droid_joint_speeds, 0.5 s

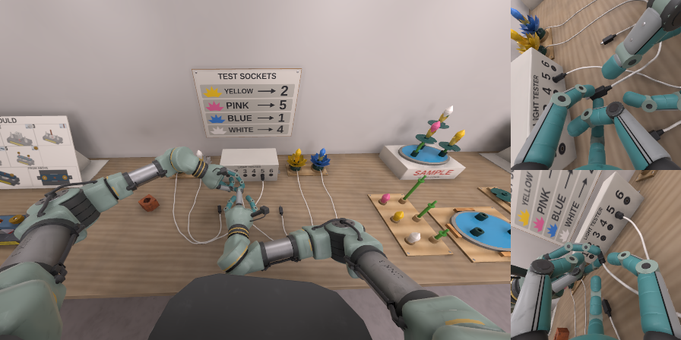R joints 55 3 -101 107 17 -127 -42, 508 96 944, 98 11 -16, -16 -2 -99, 40, tips 0 -28 146, 24 14 146, -24 14 147. L joints 63 44 -71 89 -88 61 -159, 555 110 932, 12 -76 -64, -99 -16 0, 19, tips 0 -29 102, 12 -3 148, -11 -2 148. Torso joints 397. Base. Head 5 42. Camera 110 9 1438, 74 6 -67, 9 -100 0

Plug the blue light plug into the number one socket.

[0.02, 0.01, -0.02, -0.02, -0.01, 0.05, 0.01, 0.76, 0.000, 0.008, 0.000, -0.006, -0.003, 0.000, 0.007, -0.005, 0.000, 0.00, 0.00, 0.00, 0.00, 0.00, 0.00, 0.01, 0.97, 0.000, 0.000, 0.000, 0.000, 0.000, 0.000, 0.000, 0.000, 0.000, 0.000, 0.000, 0.000, 0.000, 0.00, 0.00]
